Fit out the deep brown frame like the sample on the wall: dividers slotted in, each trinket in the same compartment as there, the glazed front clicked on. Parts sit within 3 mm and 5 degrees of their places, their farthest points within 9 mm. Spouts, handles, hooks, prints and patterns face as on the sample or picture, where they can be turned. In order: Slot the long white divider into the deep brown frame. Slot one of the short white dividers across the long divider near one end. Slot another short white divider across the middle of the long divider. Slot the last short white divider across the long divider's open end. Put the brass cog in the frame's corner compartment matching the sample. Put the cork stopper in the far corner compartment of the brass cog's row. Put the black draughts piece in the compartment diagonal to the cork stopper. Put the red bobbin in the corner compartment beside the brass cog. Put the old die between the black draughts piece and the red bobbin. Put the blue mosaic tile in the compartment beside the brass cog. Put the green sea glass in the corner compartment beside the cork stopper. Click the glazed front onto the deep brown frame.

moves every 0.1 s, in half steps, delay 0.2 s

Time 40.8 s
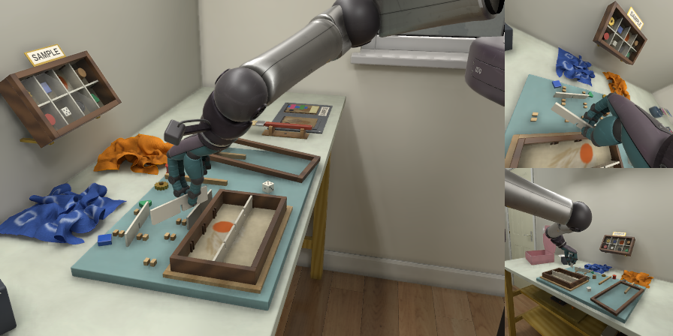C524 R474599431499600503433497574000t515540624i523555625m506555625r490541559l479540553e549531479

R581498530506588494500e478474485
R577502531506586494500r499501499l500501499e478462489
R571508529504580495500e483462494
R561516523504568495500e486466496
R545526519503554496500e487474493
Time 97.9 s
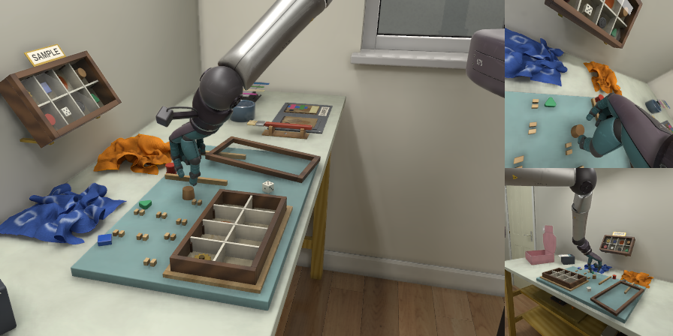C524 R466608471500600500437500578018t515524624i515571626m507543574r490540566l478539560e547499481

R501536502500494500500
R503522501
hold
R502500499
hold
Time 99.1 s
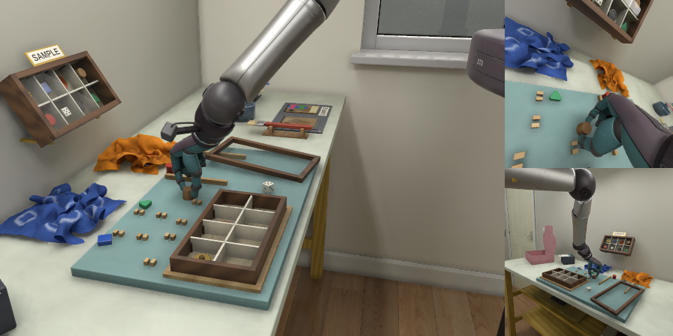C524 R466615471500600500434500575013t515526624i515565625m507543574r490540566l478539560e546504481

Rt501505498i501494498m499500499r500500498l501501499
Rt500507498i501493498m500500497r500500497l501500497
R502494499t500508498i501492498r500500497l501500497
R502488499m500500497r500500497l501500497
R502474499m500500497r500500497
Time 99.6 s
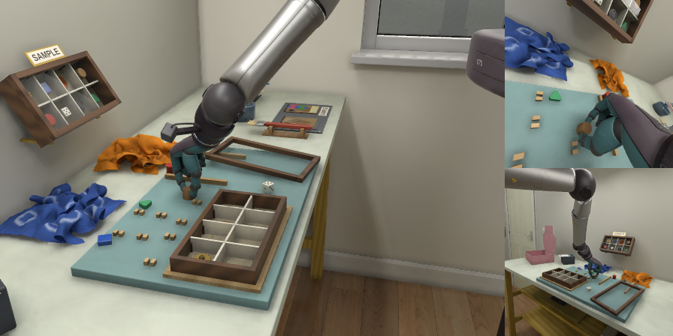C524 R466615471500600500434500575011t515527624i515562625m506543572r490540564l479539558e546504481

R502462499m500500497r500500497l500500498
R516450489
R542442469500502500500t501508498m500500497r500501498l500501498e521450518
R571446447500504500500e524448519
R594462430500504500500e518458513
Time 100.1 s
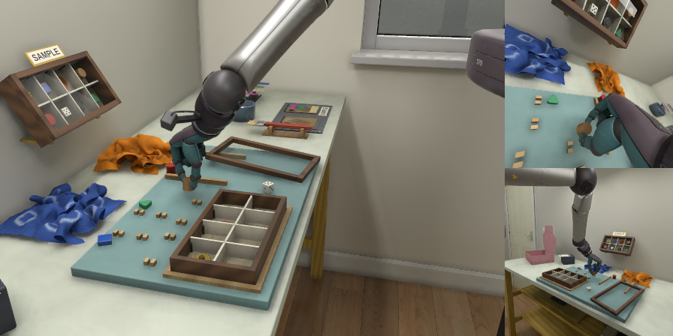C524 R467608470500600500434500575011t515527624i515562625m507543568r490540560l479539554e547499482

R599484427500504500500m500501498r499501498l500501499e510474506
R590506431499504498500e504492503
R569522448
R544536468499502498500
R523540483
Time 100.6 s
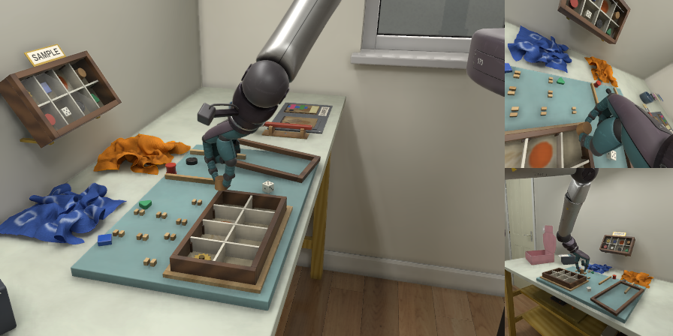C524 R486603456500600500436500577011t515528624i515562625m507545564r490542558l478541552e550491484

R509540495
R503536498
R503530501
R502520499
R502510499
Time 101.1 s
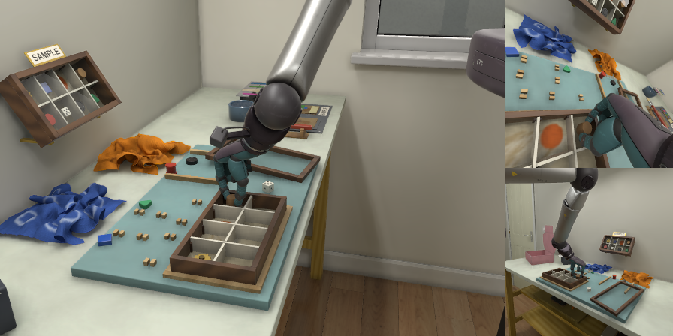C524 R490612453500600499437501578011t515528624i515562625m507545564r490542557l478541552e548497483

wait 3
Rt501504499i501496499
Rt500499500i500499500
Rt500498500i500502500
Rt500498500i500502500
hold
hold
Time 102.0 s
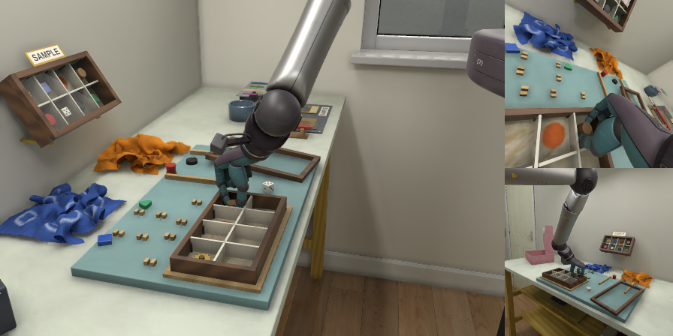C524 R490614453500600499437501577013t515526624i515563626m507545564r490542557l478541552e548499483

Rt500501500i499501500
Rt500502500i499502500
hold
hold
R503492501
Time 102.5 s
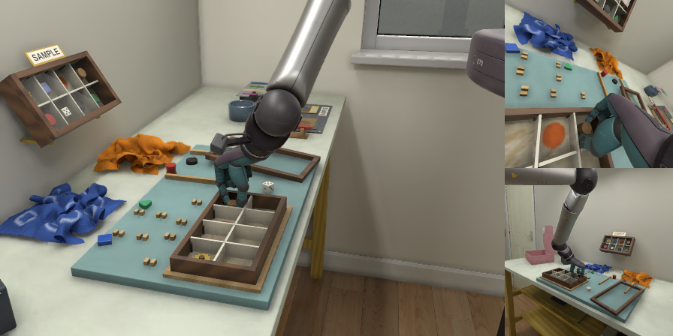C524 R490614453500600499437501577014t515526624i515564625m507545564r490542557l478541552e548499483

R501482502e505494504
R501464502e508480507
R500450504i500502500m500499503r500500502l500500502e511468508
R488436532501504502500m500498504r500498503l500500503e522452515
R473430567500508500500i500501500m500498505r500499506l500499503e532448521
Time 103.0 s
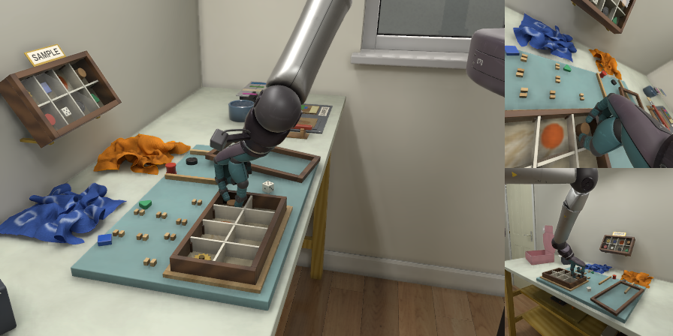C524 R490611453500600499437501577014t515527624i515566626m507545564r490542557l478541552e548497483

R458440606500510500500m499500506l500500503e537456525
R448454628500512500500r500500504l500500502e534472524
R443472640500512500500m500501504l500500502e525494520
R440484643500512500500r500500502e516510516
R441494645501512502500e510524513
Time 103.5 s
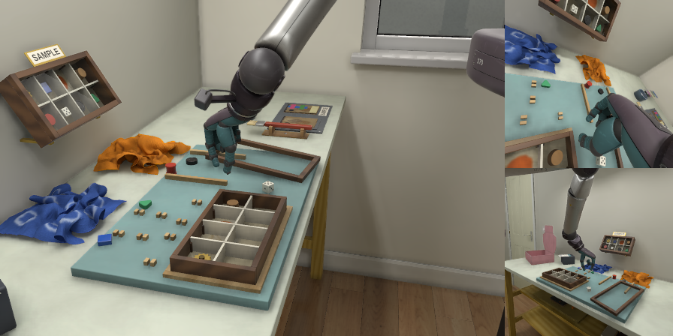C524 R483598469500600500441500581014t515527624i515568626m506543572r490540564l478541557e555488488

R442504642501512502500e500542509
R444514637501512502500l501499501
R448522628501512502500
R459536603501510502500
R470544574503508501500l501499501
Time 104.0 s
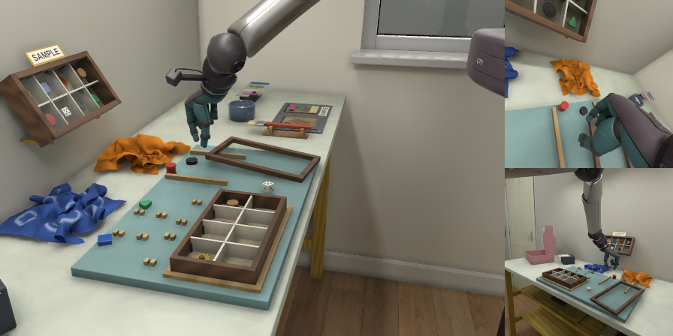C524 R469598501500600499449501586014t515527624i515568626m507543574r490540566l478540558e556494491

R485544538
R494534515
R501520502
hold
hold
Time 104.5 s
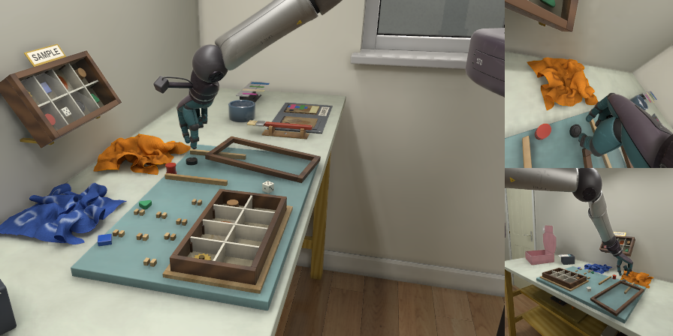C524 R462606517500600500454500589014t515527624i515568626m507543574r490540566l479539560e552507488

hold
hold
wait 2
R502510499t500493501i500506500
R502522499
R501536497498500501500t500495500
